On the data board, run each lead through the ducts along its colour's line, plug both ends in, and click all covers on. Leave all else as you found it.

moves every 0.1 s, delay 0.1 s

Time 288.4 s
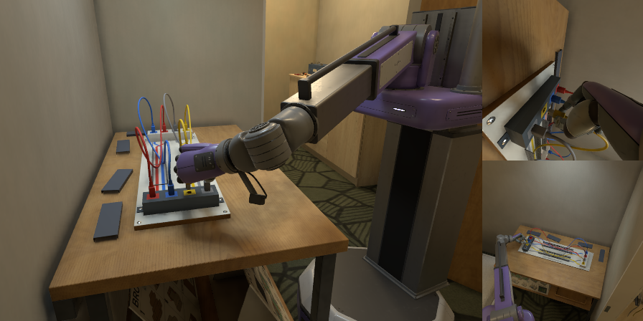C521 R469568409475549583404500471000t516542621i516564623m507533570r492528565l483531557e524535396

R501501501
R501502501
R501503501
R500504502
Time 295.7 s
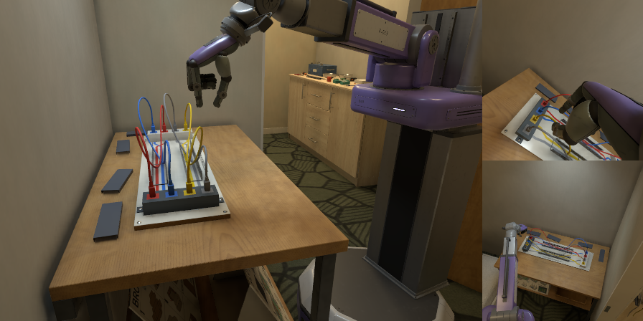C521 R480527414499600501403499475006t515530622i515566623m506536587r492531578l482532571e526481439

hold
R501499501
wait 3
Rt500499500i500502500
Rt499491502i501511501m499506511
Rt499477502i503525499m498522527
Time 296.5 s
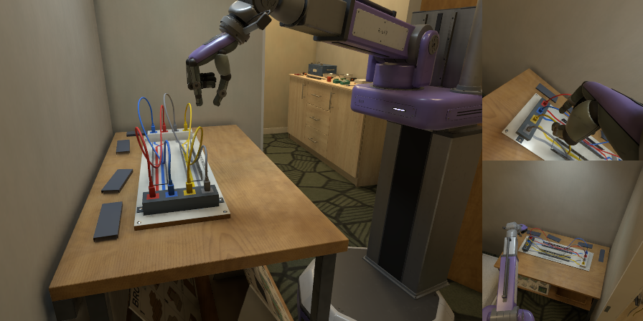C521 R480527415500600500403500475007t515529622i515566623m506536587r492531578l482532571e526481440

Rt500468501i506531498m499552535
Rt501469498i505527496m501561525
Ri506516496m502544511
Rm502525501
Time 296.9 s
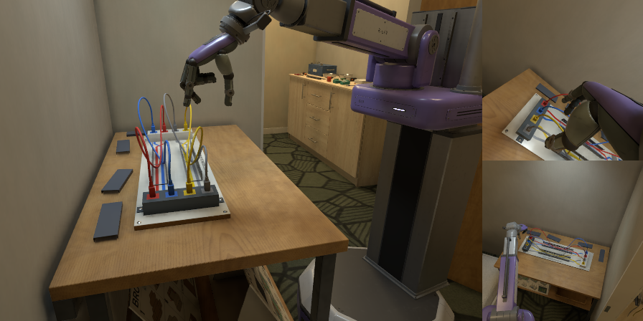C521 R480527415500600500403500475073t515500624i520596621m505580622r492531578l482532571e526481440

hold
Rm500505499
B502496500
B507485500
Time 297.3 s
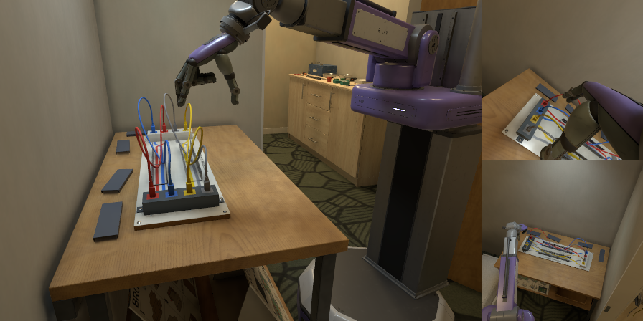C521 R480527415500600500403500475093t515491622i524603619m507604623r492531578l482532571e526481440

B513471500
R497500504499500500500 B519459501
B522452501
B522452501
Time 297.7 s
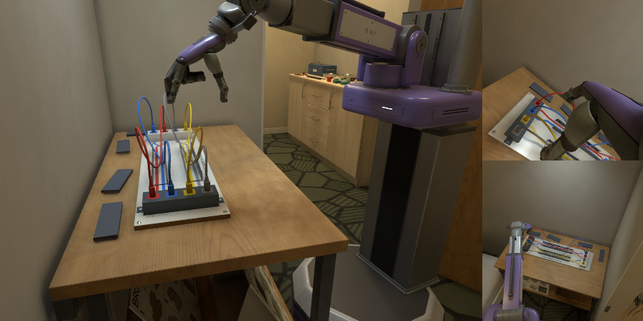C521 R471526422499600500403499475093t515490622i524603619m506605623r492531578l482532571e517481448

R502499499 B519458500
B513471500
B506486500
hold
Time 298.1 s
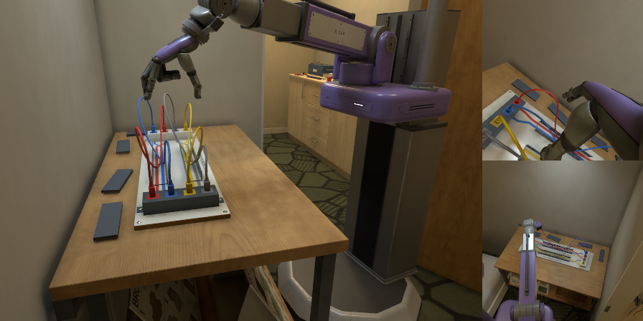C521 R456527435500600499403500475093t515490622i524603619m506605623r492531578l482532571e503481460

hold
hold
hold
hold
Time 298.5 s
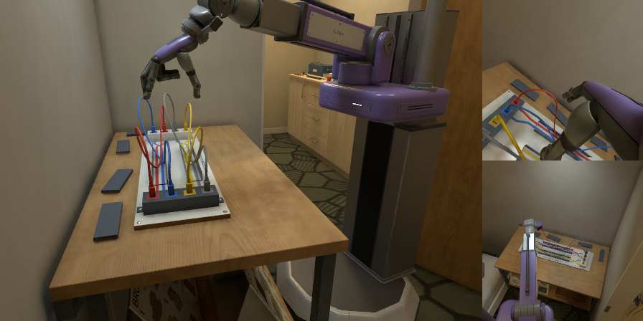C521 R457527435500600500403499475093t515490622i524603619m506605623r492531578l482532571e502481461

hold
hold
R496499508t500503500i500497501m500496500
R491500517t500507500i500494502m500492500
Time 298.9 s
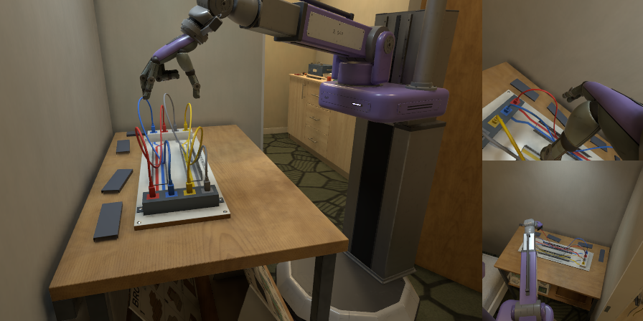C521 R456527435500600500403500475093t515490622i524603619m506605623r492531578l482532571e502481461

R483500529500499500500t499510500i500491503m500489501
R477500539t499511500i500490503m500489501
R473500546500499500500t500511500i500490502m500489500
R472501549500499500500t500511500i500489501m500489500
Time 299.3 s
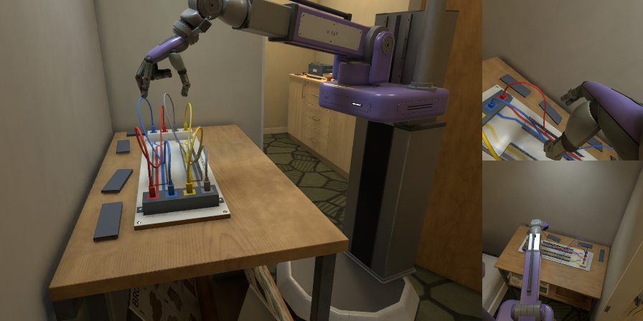C521 R449527448500600500403500474077t515501622i524593622m506593623r492531578l482532571e497481470

R471501549t500504500i500499500m500500499
R471501549500499501500t500513499i499494500m500495499r500499497l501500498
R471501549t500497500i500498500m500498500r500500499l501500500
R472501549500499500500t500499500i500496500m500495500
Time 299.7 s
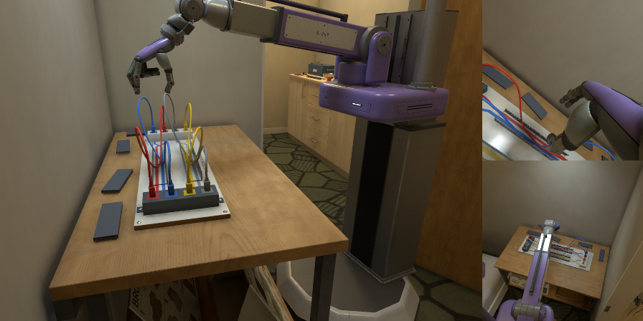C521 R436528467499600499404499472059t515512622i523586623m506586623r492531577l482532570e487482486

R471500549500499500500t500499500r500500501
R471500548t501512499i500493500m500494499r500500499l501500499
R471501548501499501500t500500499i500499500m500499500r499500500l500500501
R471503548t500501500i500499500m500499500
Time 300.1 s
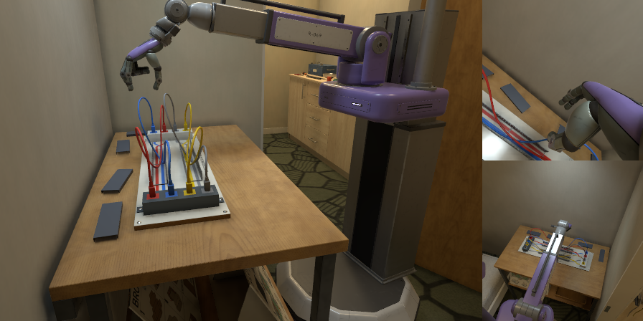C521 R424528487500600499404500471051t515515622i524581623m506581622r492531578l482532570e475482503

R470505547500499500500t499496500i500503500m500503500
R468508545500499500500m500502500
R467513541t500499500
R465519538
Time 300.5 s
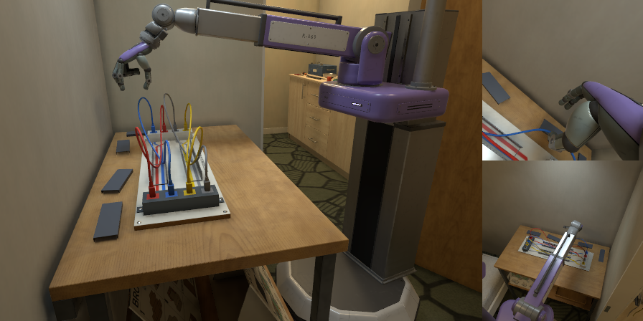C521 R411531506500600499405500469055t515513622i524582623m506583622r491531578l481532571e463484519

R465524534
R466529530
R471536524
R477543518
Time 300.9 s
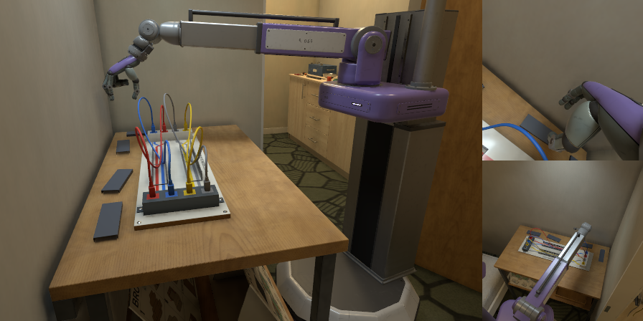C521 R396543520500600499405500469056t515512622i524583623m506583623r491531578l481532571e448492531

R485549511
R493551505
R498548501
R500540499
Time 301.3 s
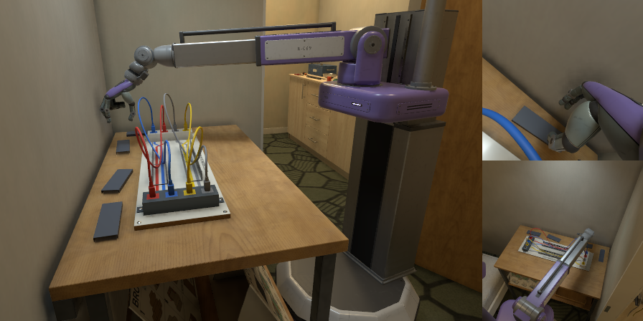C521 R390563523500600500405500469056t515512622i524583623m506583623r491531578l481532571e441509536

R500528499
R501515500
R501505501
hold
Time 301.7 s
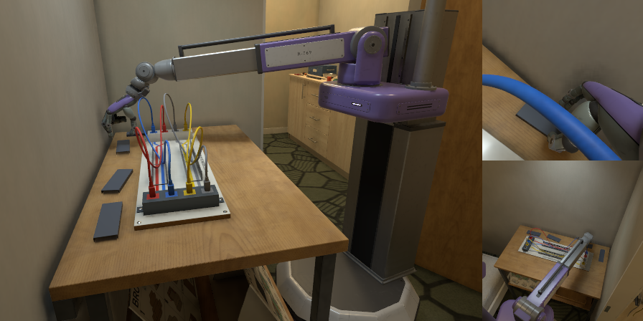C521 R390574523499600500405499469056t515512622i524583623m506583623r491531578l481532571e440521535

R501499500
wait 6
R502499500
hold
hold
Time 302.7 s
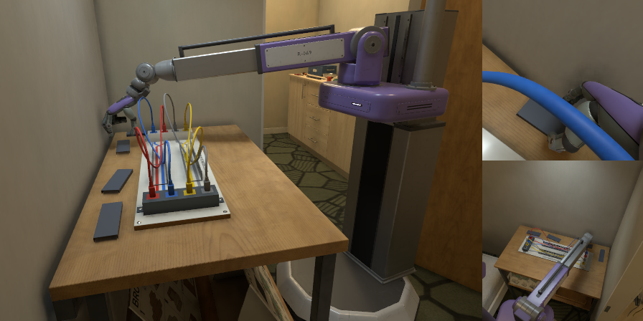C521 R390574523499600500405499469056t515512622i524583623m506583623r491531578l481532571e441521535

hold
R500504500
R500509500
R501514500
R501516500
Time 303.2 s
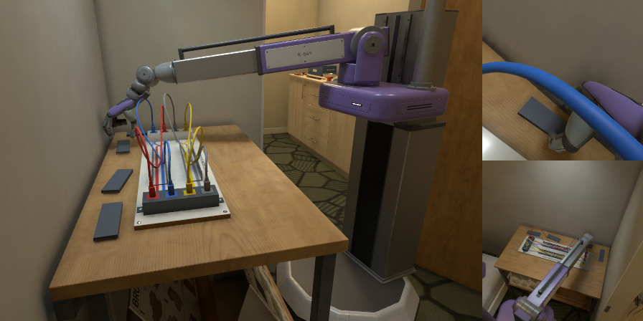C521 R390577523500600500405500469056t515512622i524583623m506583623r491531578l481532571e441523535

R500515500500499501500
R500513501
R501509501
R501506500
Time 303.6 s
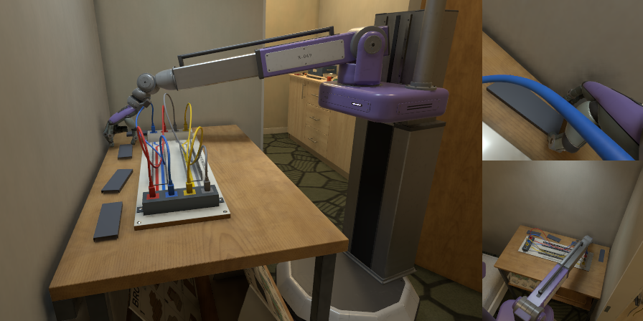C521 R390583523499600500405499468056t515512622i524583623m506583623r491531578l481532571e440529535

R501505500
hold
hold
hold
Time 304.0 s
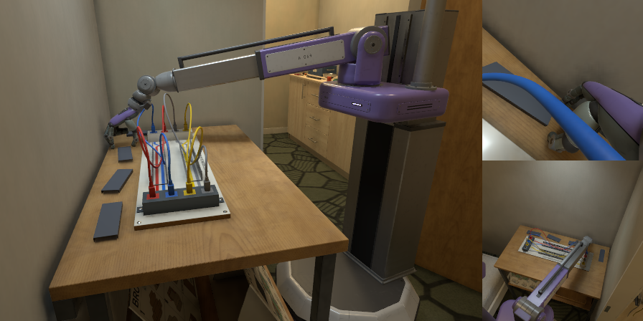C521 R390585523499600500405499468056t515512622i524583623m506583623r491531578l481532571e440530535

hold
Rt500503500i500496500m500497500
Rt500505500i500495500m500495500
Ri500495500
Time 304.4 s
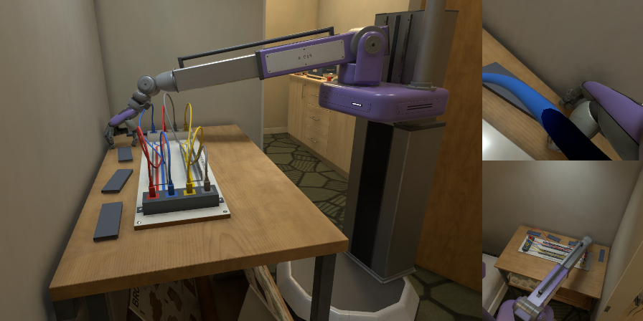C521 R390585523499600500405499468054t515512622i524581623m506582623r491531578l481532571e440530535

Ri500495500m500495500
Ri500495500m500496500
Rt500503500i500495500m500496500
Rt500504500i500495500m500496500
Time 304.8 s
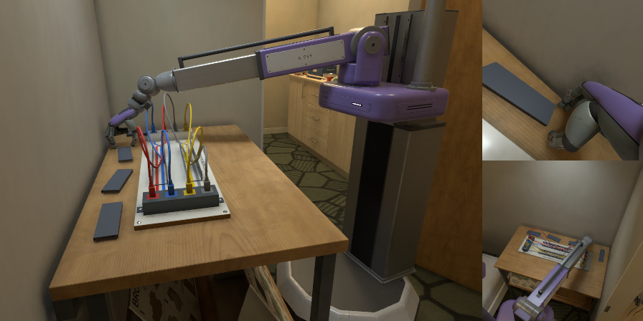C521 R390585523499600500405499468046t515515622i524575623m506576623r491531578l481532571e440530535

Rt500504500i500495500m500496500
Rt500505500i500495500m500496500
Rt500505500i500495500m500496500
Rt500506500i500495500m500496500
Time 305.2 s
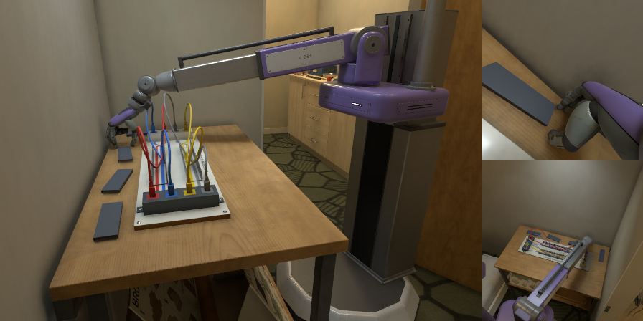C521 R390585523499600500405499468039t515516622i524569623m506571623r491531578l481532571e440530535

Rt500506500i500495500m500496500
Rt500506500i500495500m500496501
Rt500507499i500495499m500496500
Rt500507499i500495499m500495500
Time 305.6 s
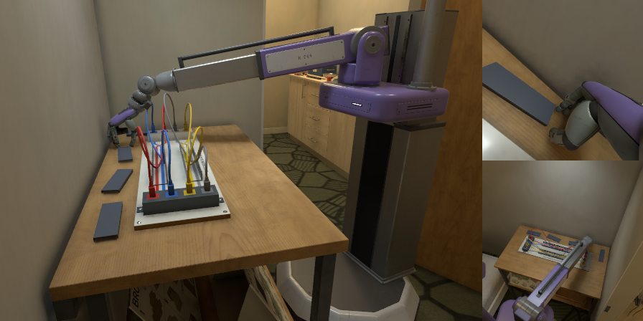C521 R390584523499600500405499468030t515520622i524563623m506566623r491531578l481532571e440530535

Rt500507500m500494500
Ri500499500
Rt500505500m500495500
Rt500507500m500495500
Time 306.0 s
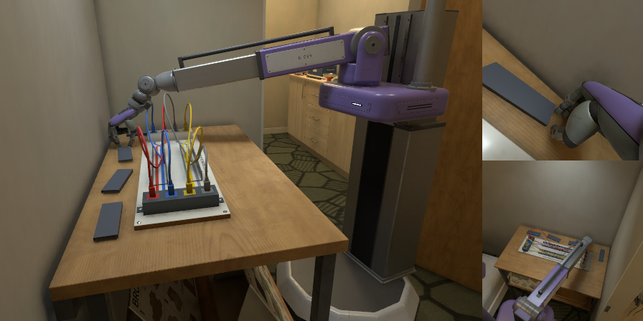C521 R390584523499600500405499468020t515525622i524559622m506560623r491531578l481532571e440530535

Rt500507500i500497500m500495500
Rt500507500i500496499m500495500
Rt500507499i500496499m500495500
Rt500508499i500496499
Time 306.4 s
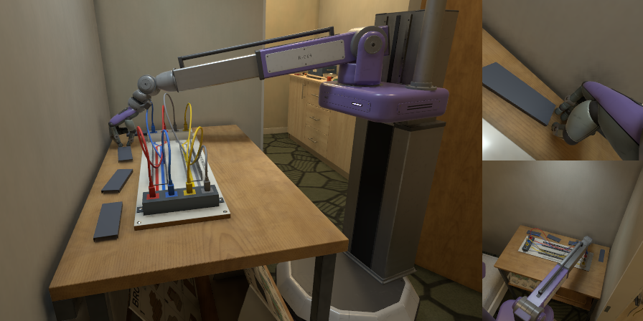C521 R390584523499600500405499468010t515530623i524556622m506554623r491531578l481532571e440530535

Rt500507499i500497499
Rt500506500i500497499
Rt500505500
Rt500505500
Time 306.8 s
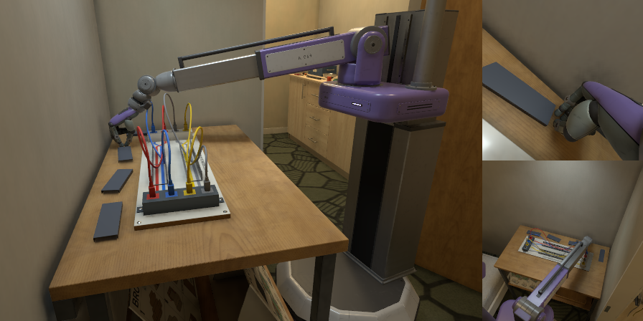C521 R390585523499600500405499468000t515537622i524552620m506551623r491531578l481532571e441530535

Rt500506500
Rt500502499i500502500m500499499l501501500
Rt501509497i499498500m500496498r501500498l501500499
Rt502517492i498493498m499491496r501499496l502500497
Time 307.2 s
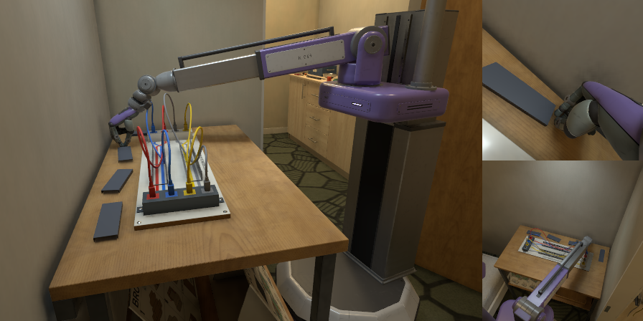C521 R390584523499600500405499468000t515540622i524553620m506551623r491531578l481532571e441530536

R500496500t501513494i499496499m499496497r500499497
R500490500t500495499i501510502m500511501r500499499l501500499
R501483500t499475502i501526504m501523502r500500502l500501502
R502479499t500469502i502529503m501527502r500501502
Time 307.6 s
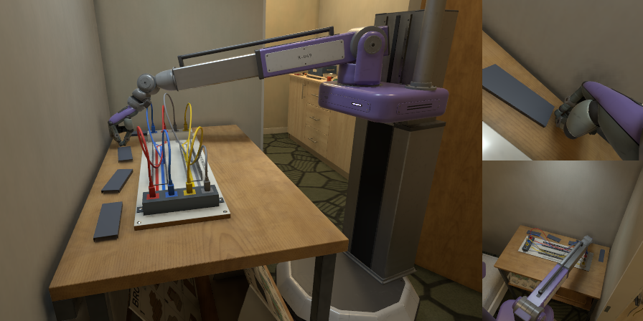C521 R390582523499600500405499468000t516542620i524556621m506554622r492531576l482532568e440529535

R504479494i500521501m500524500
R506484488i499511499
R508489482500499500500t500495499i499504499l500500501
R509494479
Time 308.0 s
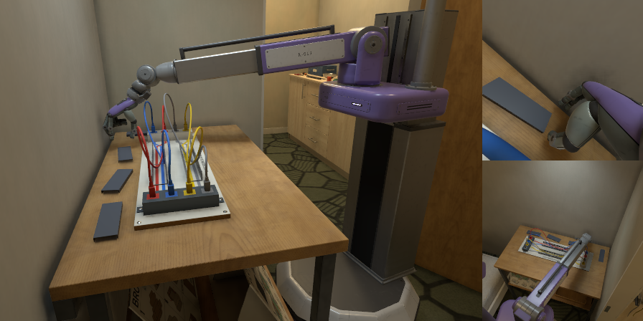C521 R392575520499600500405499468054t515513623i524582623m506582623r492532578l482533570e442522533

R510497476500498500500
R511498476
R511498477500498500500
R511498477
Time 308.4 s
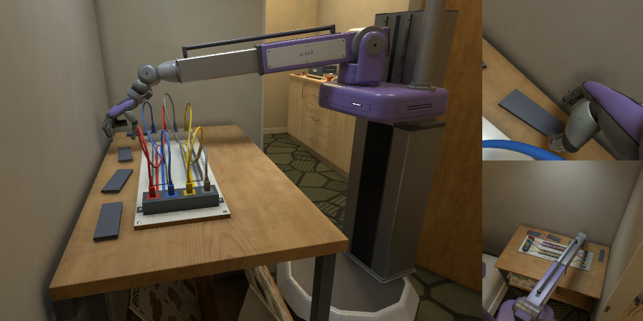C521 R396574510499600500406499466056t515512622i524583623m506583623r492532578l482532570e445521526

R509498481
R506499486
R504499493499499500500
R502499498
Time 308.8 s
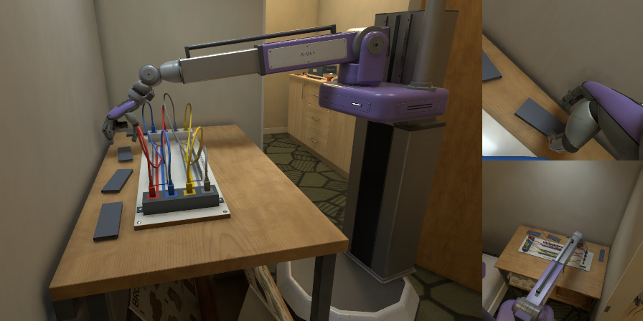C521 R398574503499600500406499465056t515512622i524583623m506583623r492532578l482532570e448521519

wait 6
R501499500
hold
hold
hold
R501504501
R500510501
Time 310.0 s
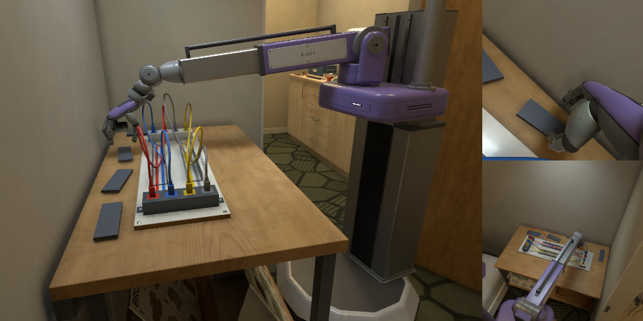C521 R399574502499600499407499464056t515512622i524583623m506583623r492532578l482532570e449521519

R500515501501501500500
R500516500
R501515500
R501512501
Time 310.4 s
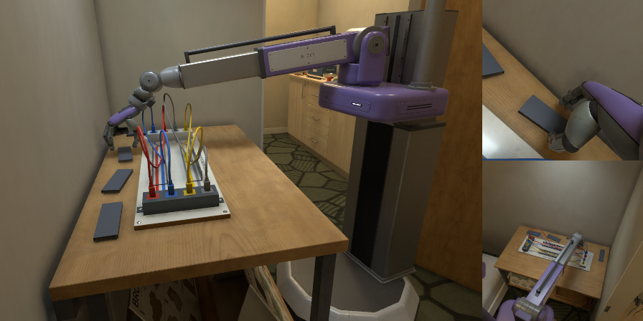C521 R398580502499600500406499465056t515512622i524583623m506583623r492532578l482532570e448526518

R501509501
R501507500
hold
hold
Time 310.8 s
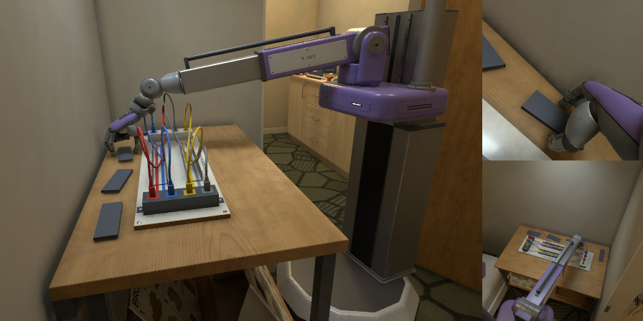C521 R399584502499600500406499465056t515512622i524583623m506583623r492532578l482532570e448530518

R500500501
hold
Rt500501500i500498500m500498500
Rt499504500i500495500m500495500
Ri500494500m500495500
Rt499504500i500495500m500495500
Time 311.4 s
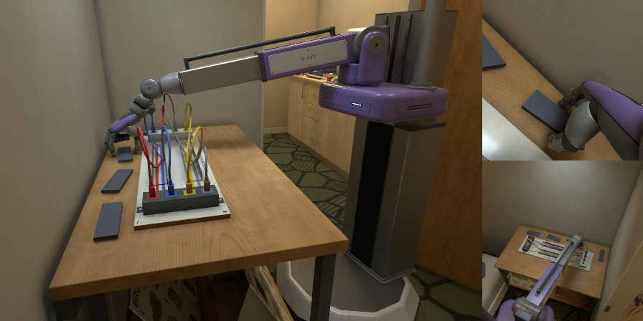C521 R398585502499600500406499465052t515513622i524580623m506580623r492532578l482532570e448530518

Rt500504500i500495500m500494500
Ri500495500m500495500
Rt500504500i500495500m500494500
Rt500504500i500495500m500494500
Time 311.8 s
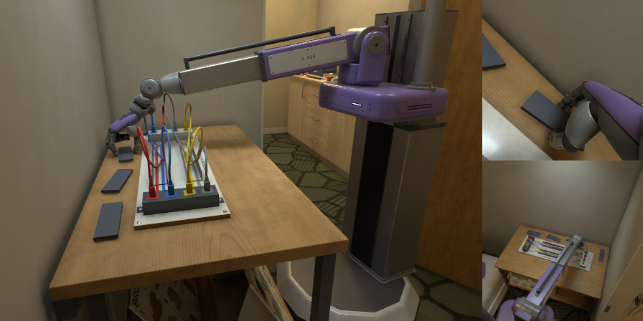C521 R399585502499600500406500465044t515515622i524574623m506574623r492532578l482532570e448530518

Rt499500500i500495500m500494500
Rt500502500i500499500m500499500
R501500500t501512498i499496499m500495498r500499498l501500499
Rt502524495i499491498m500490496r500499496l501499496
Rt503530491i498487497m500486494l502499496
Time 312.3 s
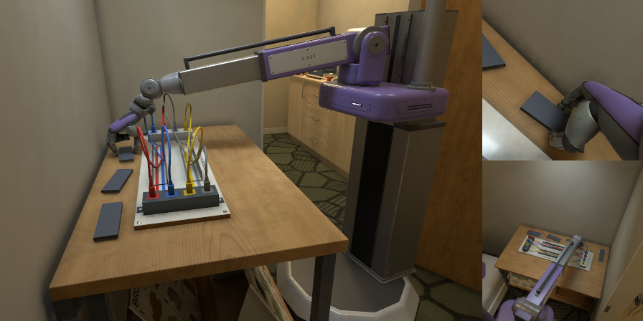C521 R399585502499600500406499465040t515515622i524571623m506571623r492531578l482532570e448530518

Rt502529492r500499496l502499496
Rt502529492i499486497m499485495r500499496l502500496
Rr500499496l501500496
Rr500499496l501499496
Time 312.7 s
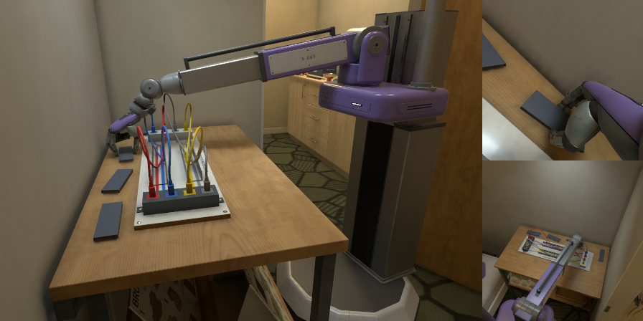C521 R399585502499600500406499465038t515517622i524570623m506570623r492530573l483531564e448530518

Rr500499496l501499496
R501498501
R501494501r500499496l500500497
R501486501
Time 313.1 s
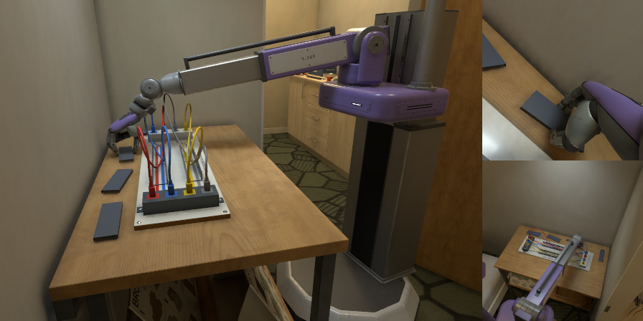C521 R399584502499600500406499465038t515517622i524570623m506570623r492529569l484530560e448530518

R502477500r500499496
R504465499499500500500
R507457496r500500497l500501499
R515459485497501499500
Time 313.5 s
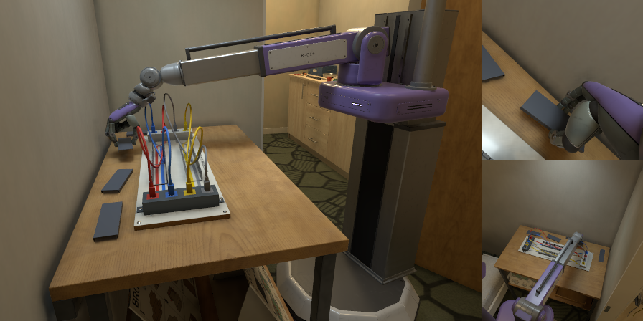C521 R399574502499600500406499465038t515517622i524570623m506570623r492528566l483530558e449522518

R524469474495502498500
R530481466493502498500r500501498
R532489462492502498500
R533494460491503497500
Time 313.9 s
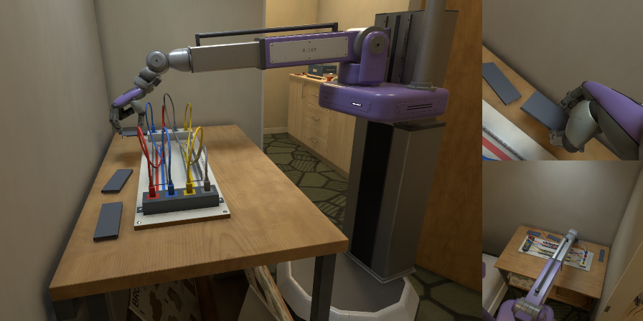C521 R409562490501600492405499468038t515517622i524570623m506570623r492529565l483531556e457512512

R533495461491503497500
R533494461491503497500
R532494461492502497500
R533495461492502497500
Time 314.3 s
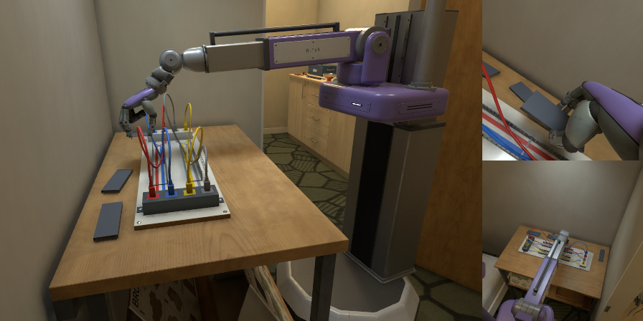C521 R423560473504598480404499472038t515517622i524570623m506570623r492529564l483531556e469511502

R533498464492502498500
R528508475494502498500
R521516486496501499500
R513516495
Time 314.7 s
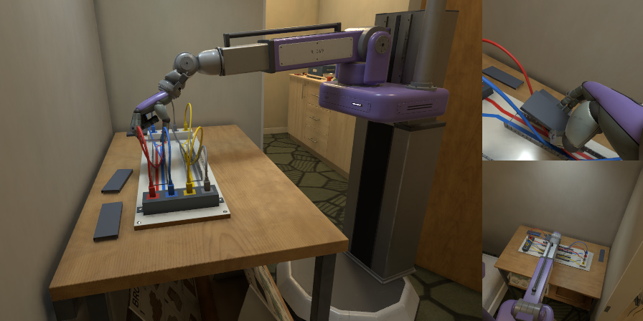C521 R435562460506596471403499475038t515517622i524570623m506570623r492529564l483531556e481512493

R507511500
hold
R501501502
hold
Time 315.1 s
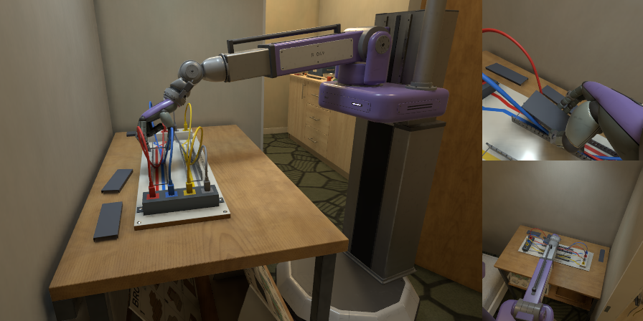C521 R438566459506595470403499475038t515517622i524570623m506570623r492529564l483531556e484517493

hold
R500499501
Rt503529491i498486497
hold
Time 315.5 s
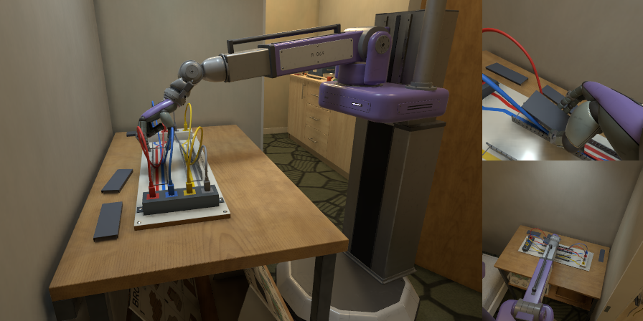C521 R438566459507595470403499475038t515517622i524570623m506570623r492529564l483531556e484517493

hold
R500504501
R500509501
R500511501
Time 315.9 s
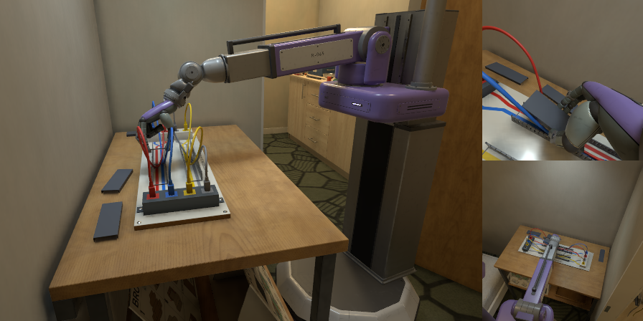C521 R438568459507595470403499475038t516517622i524571623m506570623r492529564l483531556e484517493

R500510503
R499508506
R498505510
R498503514
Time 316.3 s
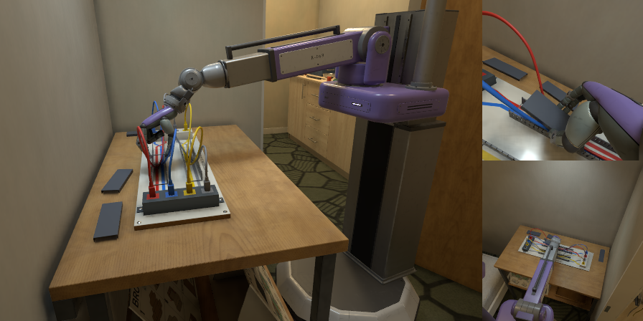C521 R437572461507595470403499475038t516517622i524571623m506570623r492529564l483531556e483521494

R498501517501500500500
R497500520502500500500
R496500521502500500500
R495501523502500500500
